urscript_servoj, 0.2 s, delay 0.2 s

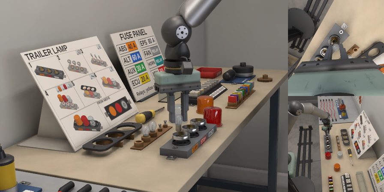R joints 71 33 19 103 -15 46 -88, 323 -429 91, 0 0 -100, 69 -72 0, 23. Torso joints 489. Camera 1404 18 425, -87 -44 -23, -44 90 -4
servoj([1.2432, 0.5806, 0.3364, 1.7981, -0.2566, 0.8079, -1.5405])
rq_move(202)
set_torso([0.489])

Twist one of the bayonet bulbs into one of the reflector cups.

servoj([1.2598, 0.5900, 0.3572, 1.8275, -0.2773, 0.7735, -1.6348])
rq_move(215)
